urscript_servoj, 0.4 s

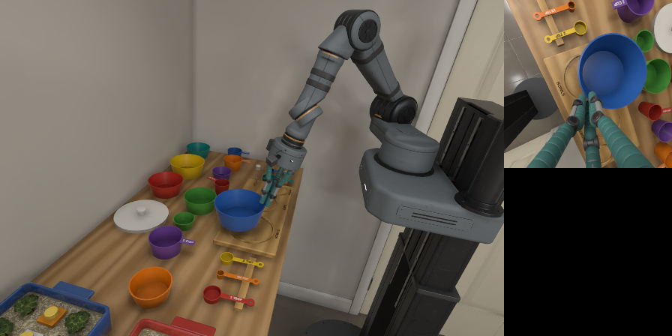R joints 79 -112 37 126 -48 4 147, 418 45 113, 24 10 -96, 89 36 26, 7. Torso joints 903. Base. Camera 315 812 608, 18 -88 -45, -97 -24 9
servoj([1.3733, -1.9588, 0.6396, 2.1919, -0.8425, 0.0770, 2.5682])
rq_move(241)
set_torso([0.903])
set_base([0.000, 0.000, 0.0000])

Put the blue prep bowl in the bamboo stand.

servoj([1.7362, -2.2904, 0.6968, 2.1262, -0.8987, 0.0620, 2.5933])
rq_move(254)
